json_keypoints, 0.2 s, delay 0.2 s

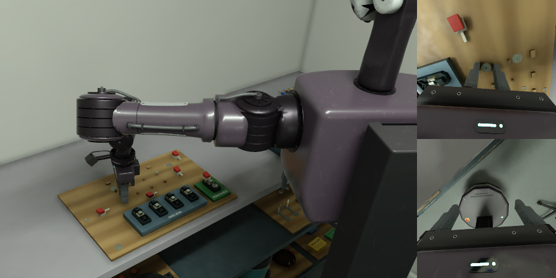R 369 -58 41, 0 0 -100, 0 -100 0, 110. L 362 492 28, 0 0 -100, 99 16 0, 26. Base. Camera -682 472 888, 83 -17 -53, -15 -99 8
{"right": {"points": [369.7, -58.2, 161.3, 369.5, 6.6, 41.3, 369.5, -123.4, 41.4]}, "left": {"points": [361.2, 491.6, 147.6, 384.5, 495.2, 27.7, 338.8, 487.9, 27.6]}, "base": [0.0, 0.0, 0.000]}

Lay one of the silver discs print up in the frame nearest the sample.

{"right": {"points": [369.9, -58.1, 161.3, 369.6, 6.7, 41.1, 369.6, -123.3, 41.4]}, "left": {"points": [361.1, 491.5, 147.6, 379.5, 494.5, 27.6, 343.6, 488.7, 27.5]}, "base": [0.1, 0.0, 0.000]}
